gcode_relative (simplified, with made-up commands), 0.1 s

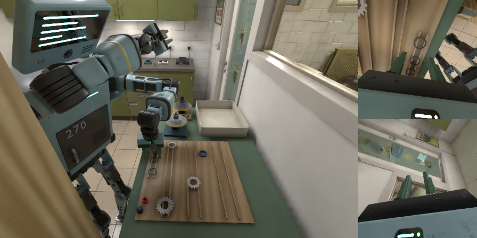R 322 355 579, 3 100 2, -54 0 84, 29. L 381 67 111, -1 0 -100, -89 -46 0, 54. Base. Camera 715 -392 688, -34 76 -55, 91 41 1

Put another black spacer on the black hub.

T2 G91 G1 X0.5 Y-6.0 Z-15.8
